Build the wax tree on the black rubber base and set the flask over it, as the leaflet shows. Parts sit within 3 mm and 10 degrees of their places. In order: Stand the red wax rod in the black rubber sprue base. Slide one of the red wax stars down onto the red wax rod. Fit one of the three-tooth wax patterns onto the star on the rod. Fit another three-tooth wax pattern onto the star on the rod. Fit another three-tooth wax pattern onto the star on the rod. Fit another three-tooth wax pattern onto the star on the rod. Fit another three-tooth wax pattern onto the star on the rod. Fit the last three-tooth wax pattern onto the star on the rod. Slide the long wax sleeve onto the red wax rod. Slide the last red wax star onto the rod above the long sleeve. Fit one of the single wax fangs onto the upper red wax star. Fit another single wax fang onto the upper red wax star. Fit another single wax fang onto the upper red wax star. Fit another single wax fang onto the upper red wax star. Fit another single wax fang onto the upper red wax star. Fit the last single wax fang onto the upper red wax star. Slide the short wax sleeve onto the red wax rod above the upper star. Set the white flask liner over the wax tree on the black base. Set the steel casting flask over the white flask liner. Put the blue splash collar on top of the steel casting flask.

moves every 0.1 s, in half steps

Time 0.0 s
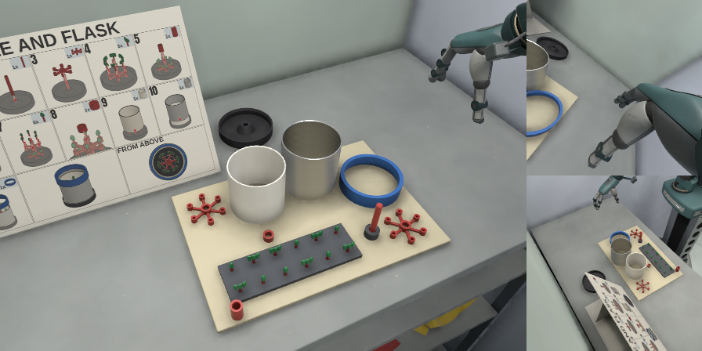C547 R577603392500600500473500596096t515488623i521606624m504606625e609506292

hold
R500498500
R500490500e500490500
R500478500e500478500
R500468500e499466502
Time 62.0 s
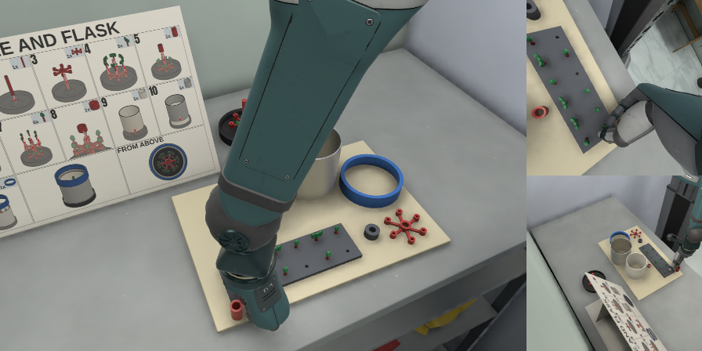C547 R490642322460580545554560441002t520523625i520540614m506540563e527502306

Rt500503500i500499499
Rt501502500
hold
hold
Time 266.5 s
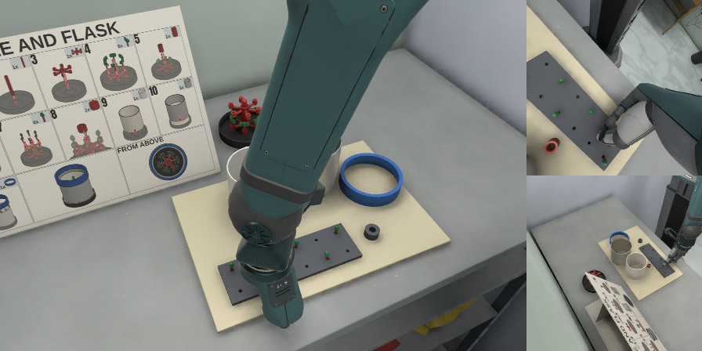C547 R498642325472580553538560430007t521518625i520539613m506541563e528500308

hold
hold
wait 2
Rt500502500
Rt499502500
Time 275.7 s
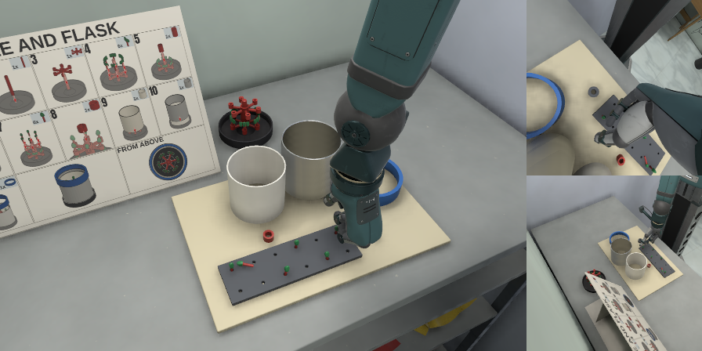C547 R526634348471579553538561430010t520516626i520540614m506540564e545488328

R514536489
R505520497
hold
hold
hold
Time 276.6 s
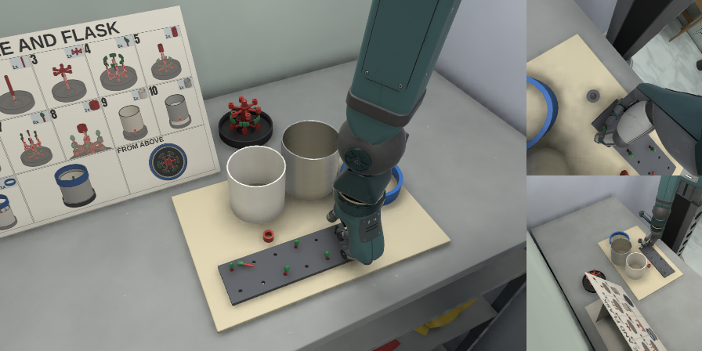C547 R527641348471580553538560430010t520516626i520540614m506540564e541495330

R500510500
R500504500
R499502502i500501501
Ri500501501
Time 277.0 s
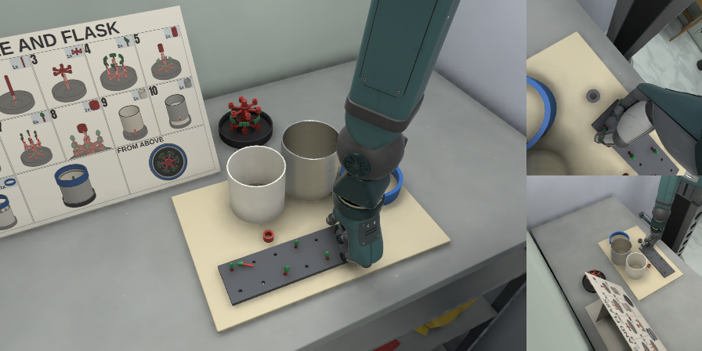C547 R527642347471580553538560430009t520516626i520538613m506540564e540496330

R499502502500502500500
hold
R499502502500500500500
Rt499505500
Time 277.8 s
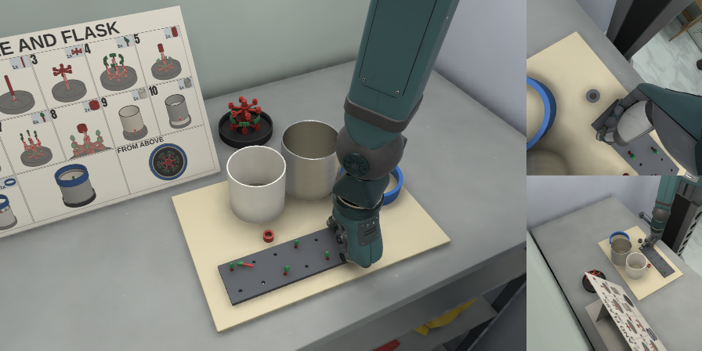C547 R527642347471580553538560430004t520520626i520538613m506540564e540496330

Rt501506499
hold
hold
Rt501503500
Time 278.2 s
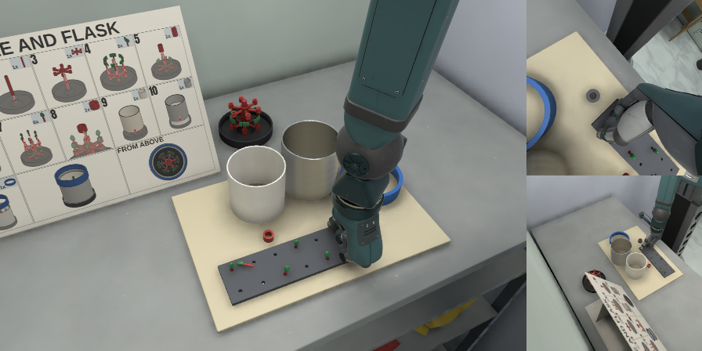C547 R527642347471580553538560430002t520522625i520538613m506540564e540496330

Rt501502500
hold
hold
hold
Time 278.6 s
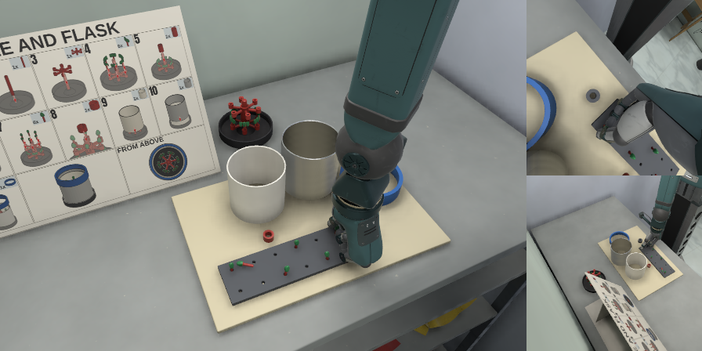C547 R527642347471580553538560430003t521522626i520538613m506540564e540496330

hold
R500500503
R500496503
R500494500
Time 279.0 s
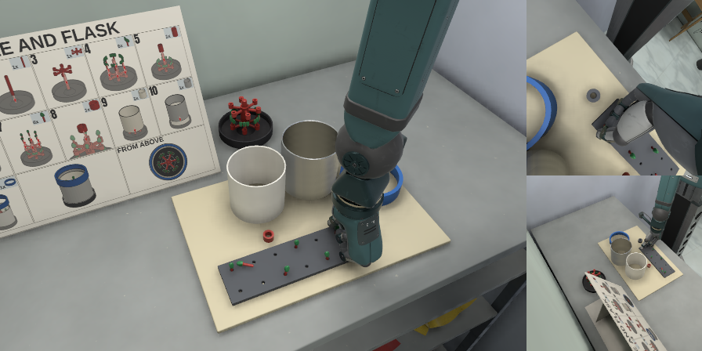C547 R527642348471580553538560430003t521522625i520539613m506540564e541496330

R500490500t500503500
R500486500t501503500
R500480500t501503500
R500476500t501504500
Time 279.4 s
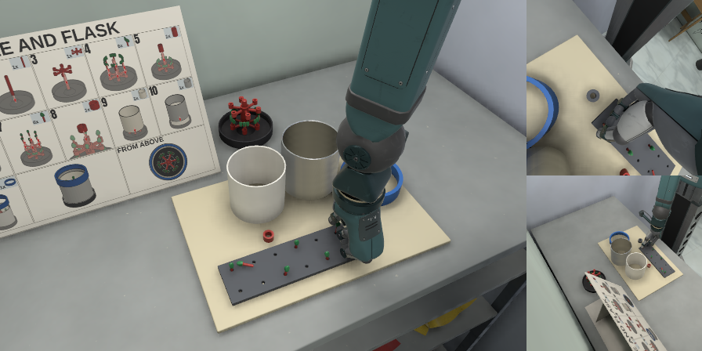C547 R527639348471580553538560430002t521523626i520540613m506540564e542493329

R500484500
Rt501505499
hold
hold
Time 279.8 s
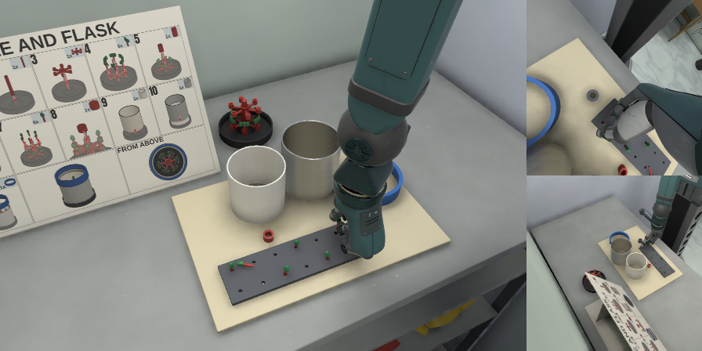C547 R527637348471580553538560430001t522524626i520540614m506540564e543491329

R497482503
R491462508
R479446519498498499500
R466440532
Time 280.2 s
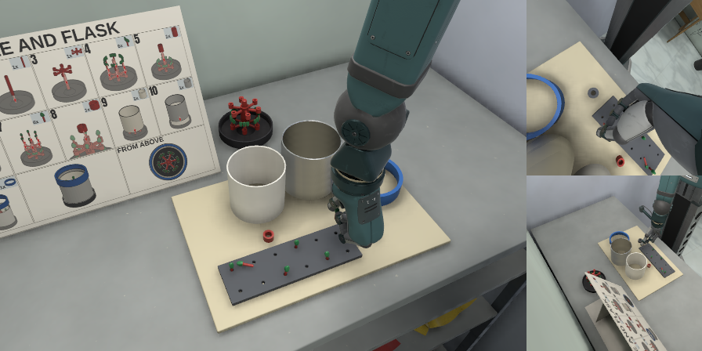C547 R525630349471580553539560430001t522524625i520540614m506540564e545486327

R449432549498496499500
R439428561500496500500
R434434575
R435446586500498500500
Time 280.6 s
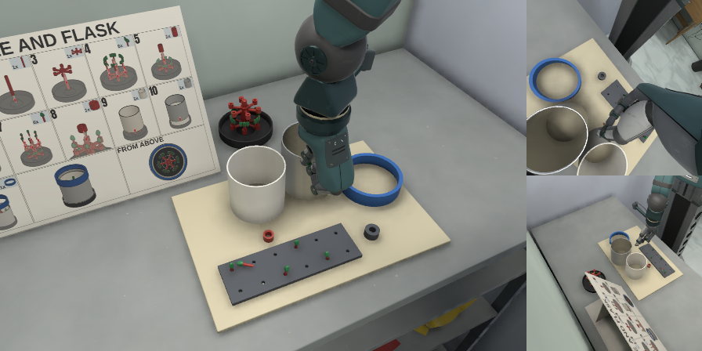C547 R515618360470580552540560431001t522524625i520540614m506540564e550481327

R437468599498500499500
R443490608498502499500
R447510612
R449520610502502501500
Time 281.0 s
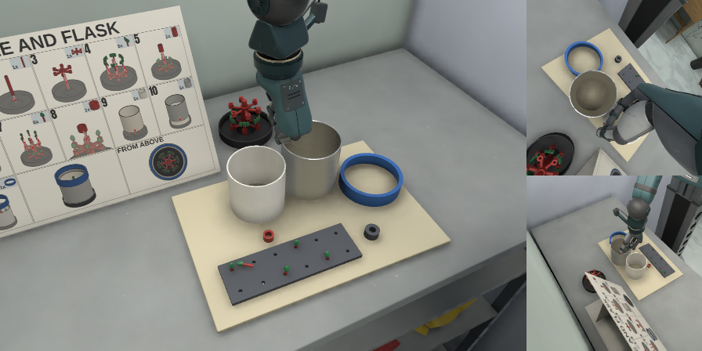C547 R501613384472581551541558430001t522524625i520540614m506540564e548490335

R452528606
R457532599
R464538582505500504500
R472540562
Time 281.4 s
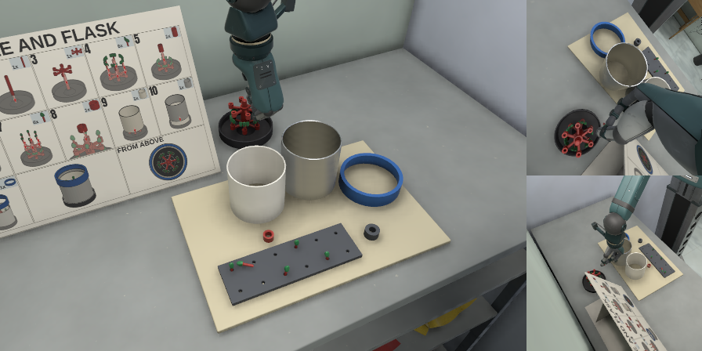C547 R493618403472581551540558429001t522524625i520540614m506540564e545510345

R482536537
R492532519
R496520507
hold
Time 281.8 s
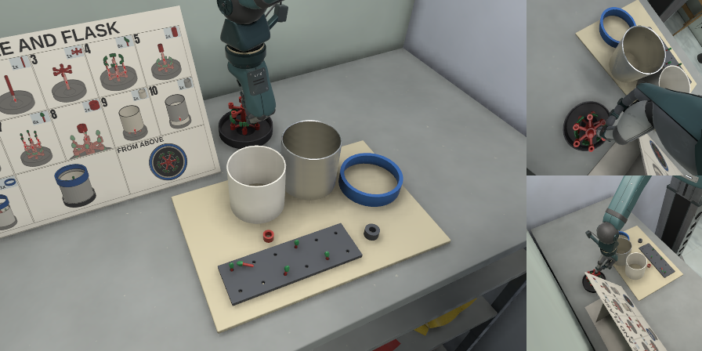C547 R490626410471580552540560430001t522524625i520540614m506540564e544520347

R500500500502500501500
hold
hold
R501504498
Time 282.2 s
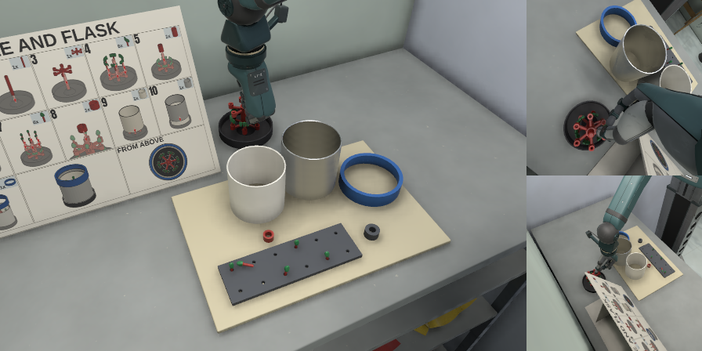C547 R490626410470580553539560431001t522524625i520540614m506540564e544520347

R501508498502500501500
R501510498
R501510498
R500510500
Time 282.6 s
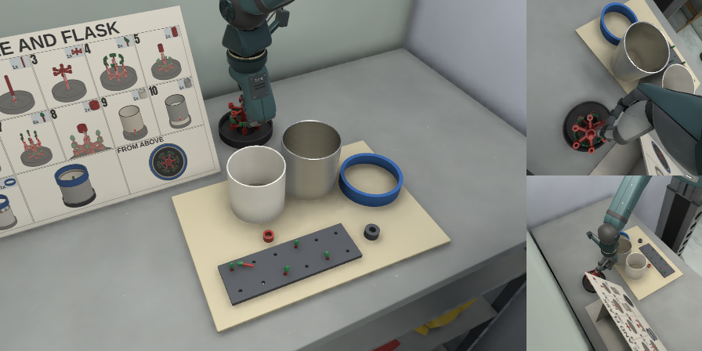C547 R490627410470579553539561431001t522524625i520540614m506540564e544520347

R500510500
hold
hold
hold
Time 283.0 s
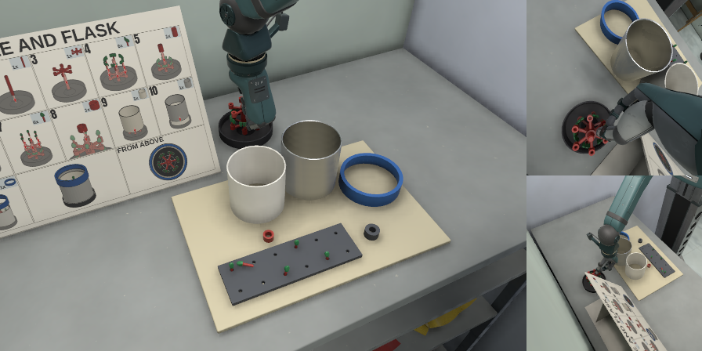C547 R490629410470579553539561431001t522524625i520540614m506540564e544522348

Rt502496500i500499500
Ri500499500
Rt502495500i500500499
Rt501496500
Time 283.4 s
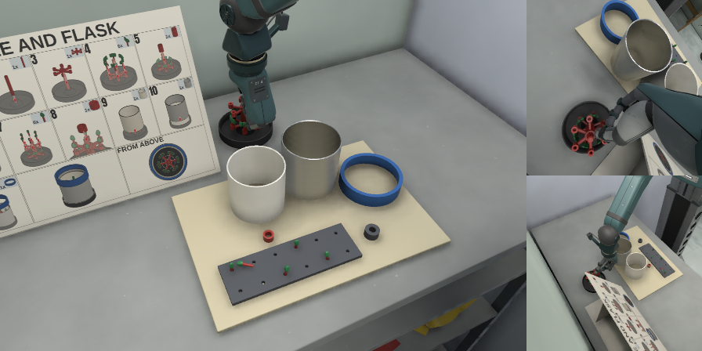C547 R490629410470579553539561431005t524520626i520540614m506540564e544522348

Rt499496500i500501500
Rt498496500
Rt497497500i500500501
hold
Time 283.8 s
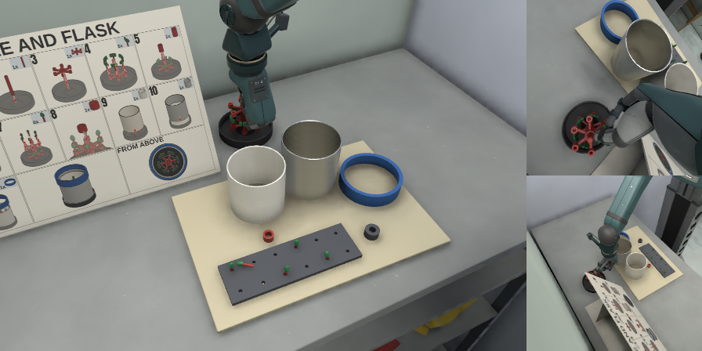C547 R490629410470579553539561431010t522516626i520541614m506540564e544522348

Rt498499500
hold
hold
hold
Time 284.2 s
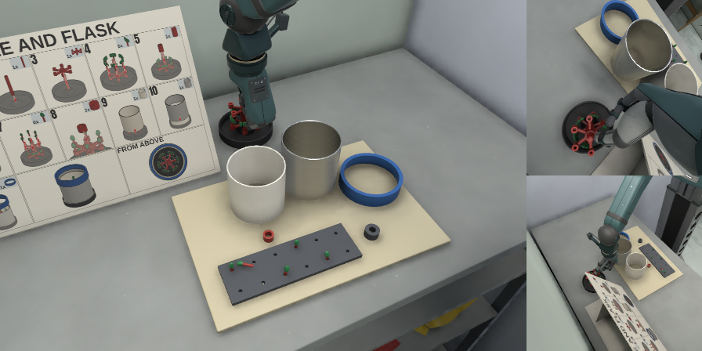C547 R490629410470579553539561431010t521515626i520540614m506540564e544522348

hold
hold
hold
hold
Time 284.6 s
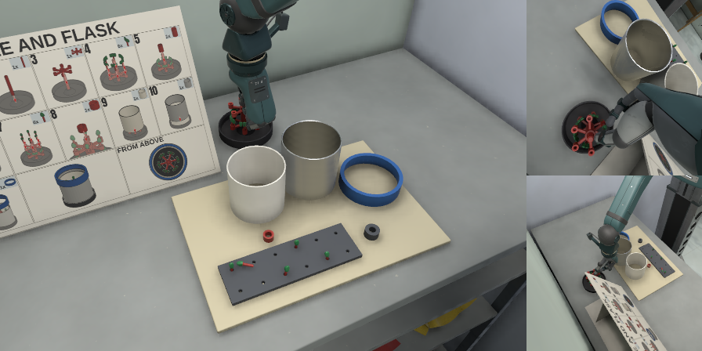C547 R490629410470579553539561431010t521515626i520540614m506540564e544522348

hold
hold
hold
hold
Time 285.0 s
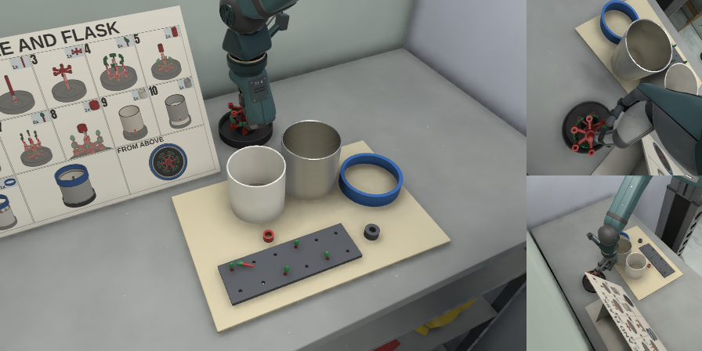C547 R490629410470579553539561431010t521515626i520540614m506540564e544522348

R501498498
R503496497
R503490497
R501484496
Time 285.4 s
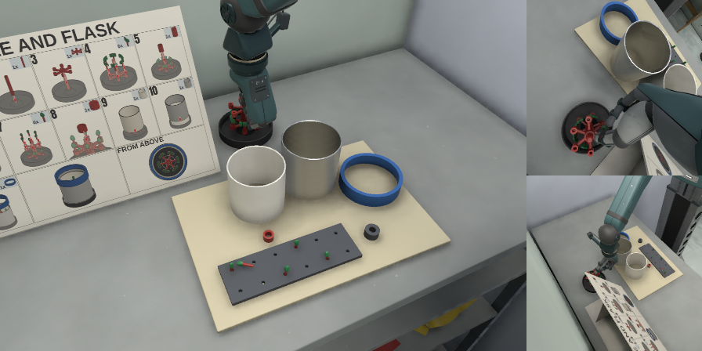C547 R490628409470579553539561431010t521515626i520540614m506540564e544520347

R501470496
R498460490
R490458468498498499500
R483464439497496497500
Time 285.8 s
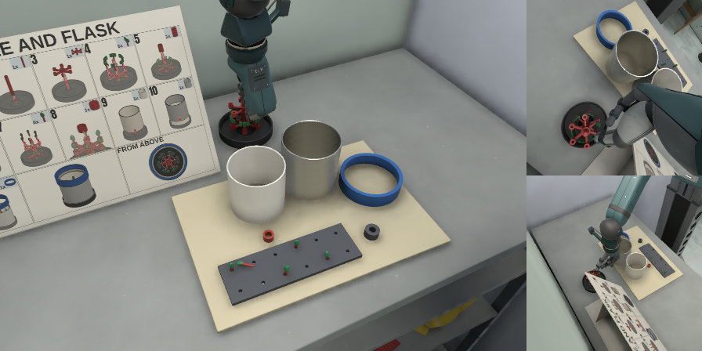C547 R490621406470579553539561431010t521515626i520540614m506540564e544513345

R473472410497496497500
R468480391498498496500
R468488378498498496500
R473494375498498496500
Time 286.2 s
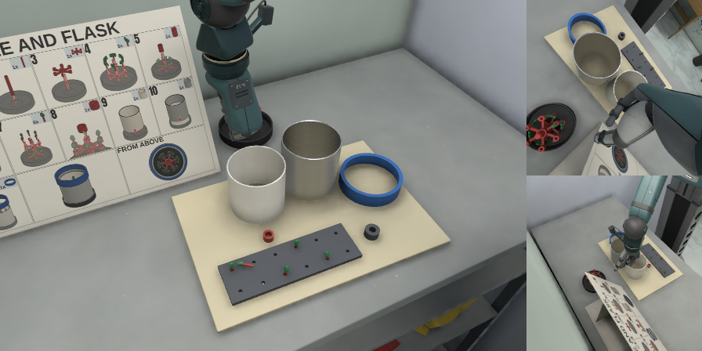C547 R483616385470581551542559431010t521515626i520540614m506540564e540502335

R480502373
R487512373
R497526374500500500500
R506540379
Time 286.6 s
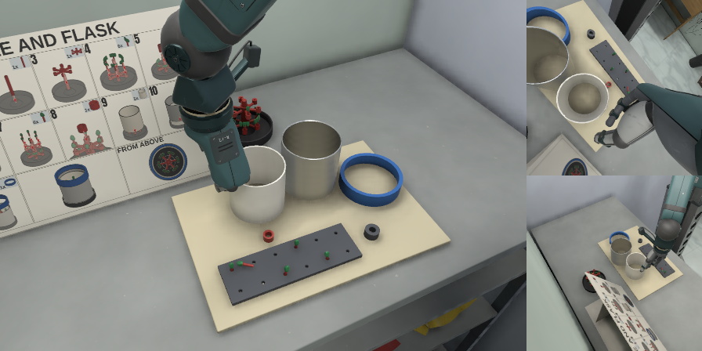C547 R480619358471581551542559431010t521515626i520540614m506540564e536496322

R517550387502504501500
R524556395502506501500
R524556417500506503500
R521554437500504503500
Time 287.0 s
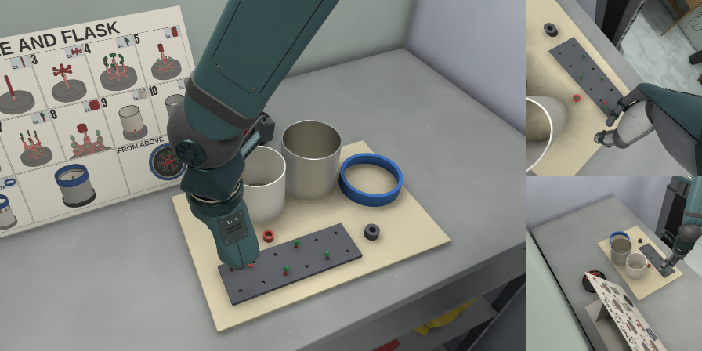C547 R484630336471580552539560430010t521515626i520540614m506540564e531497312

R513546462
R508536481
R502520494500500500500
hold
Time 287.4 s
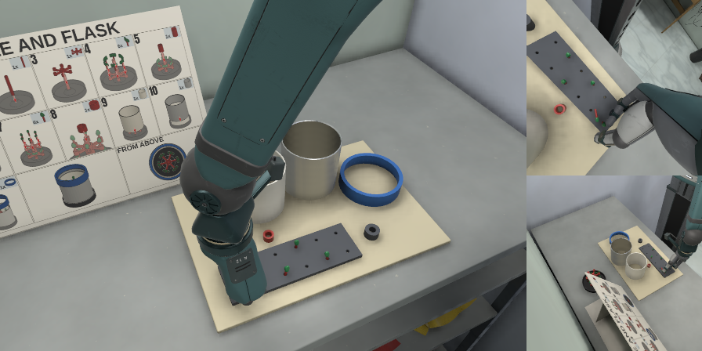C547 R486637331471580553538560430010t521515626i520540614m506540564e528501309

hold
hold
R500510500
R501522498500502500500
R501526498
